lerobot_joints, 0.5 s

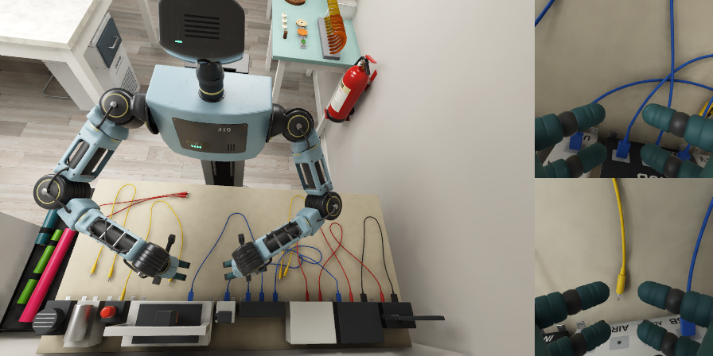R joints 59 38 -77 102 65 -89 -18, 441 -128 81, -1 0 -100, 17 99 0, 20, tips 19 -18 109, 19 18 109, -19 18 109, -19 -18 109. L joints 45 32 -57 104 55 -103 -20, 436 119 101, -1 0 -100, -22 98 0, 26, tips 19 21 109, 19 -21 109, -19 -21 109, -19 22 109. Torso joints 797. Base. Camera 542 84 984, -46 11 -88, 0 99 13
{"right_j1.pos": 59.0, "right_j2.pos": 37.8, "right_j3.pos": -76.7, "right_j4.pos": 102.2, "right_j5.pos": 65.1, "right_j6.pos": -89.1, "right_j7.pos": -18.3, "right_grip.pos": 18, "right_thumb_x.pos": 18.6, "right_thumb_y.pos": -17.9, "right_thumb_z.pos": 109.0, "right_index_x.pos": 18.6, "right_index_y.pos": 18.0, "right_index_z.pos": 109.1, "right_middle_x.pos": -18.6, "right_middle_y.pos": 18.3, "right_middle_z.pos": 108.9, "right_ring_x.pos": -18.6, "right_ring_y.pos": -18.5, "right_ring_z.pos": 109.0, "left_j1.pos": 44.7, "left_j2.pos": 31.5, "left_j3.pos": -56.9, "left_j4.pos": 104.3, "left_j5.pos": 54.7, "left_j6.pos": -102.9, "left_j7.pos": -20.0, "left_grip.pos": 23, "left_thumb_x.pos": 18.5, "left_thumb_y.pos": 20.9, "left_thumb_z.pos": 109.2, "left_index_x.pos": 18.6, "left_index_y.pos": -21.3, "left_index_z.pos": 109.1, "left_middle_x.pos": -18.6, "left_middle_y.pos": -21.4, "left_middle_z.pos": 109.1, "left_ring_x.pos": -18.6, "left_ring_y.pos": 21.6, "left_ring_z.pos": 109.1, "t1.pos": 797.4, "forward.pos": 0.0, "left.pos": 0.0, "turn_left.pos": 0.0}

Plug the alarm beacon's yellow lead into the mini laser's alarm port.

{"right_j1.pos": 51.4, "right_j2.pos": 35.1, "right_j3.pos": -79.6, "right_j4.pos": 94.3, "right_j5.pos": 57.7, "right_j6.pos": -80.0, "right_j7.pos": -12.6, "right_grip.pos": 17, "right_thumb_x.pos": 18.6, "right_thumb_y.pos": -17.8, "right_thumb_z.pos": 108.9, "right_index_x.pos": 18.6, "right_index_y.pos": 17.9, "right_index_z.pos": 109.0, "right_middle_x.pos": -18.6, "right_middle_y.pos": 18.7, "right_middle_z.pos": 108.9, "right_ring_x.pos": -18.6, "right_ring_y.pos": -18.9, "right_ring_z.pos": 109.0, "left_j1.pos": 44.7, "left_j2.pos": 31.6, "left_j3.pos": -56.9, "left_j4.pos": 104.3, "left_j5.pos": 54.7, "left_j6.pos": -102.9, "left_j7.pos": -20.0, "left_grip.pos": 23, "left_thumb_x.pos": 18.5, "left_thumb_y.pos": 21.6, "left_thumb_z.pos": 109.0, "left_index_x.pos": 18.6, "left_index_y.pos": -22.2, "left_index_z.pos": 109.4, "left_middle_x.pos": -18.6, "left_middle_y.pos": -21.3, "left_middle_z.pos": 109.2, "left_ring_x.pos": -18.6, "left_ring_y.pos": 21.3, "left_ring_z.pos": 109.0, "t1.pos": 797.5, "forward.pos": 0.0, "left.pos": 0.0, "turn_left.pos": 0.0}
